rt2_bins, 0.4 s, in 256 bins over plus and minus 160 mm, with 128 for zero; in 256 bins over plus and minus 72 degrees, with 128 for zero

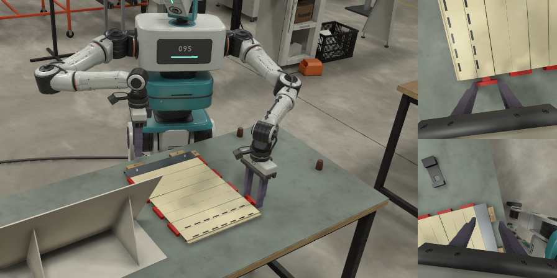R 357 -193 99, 0 0 -100, -100 2 0, 64. L 583 171 12, 0 0 -100, -94 -35 0, 56. Base. Camera 1817 -356 1006, -83 24 -50, 23 97 8

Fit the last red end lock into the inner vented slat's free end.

0 128 128 128 128 128 128 127 131 118 128 128 128 128 156 128 128 128
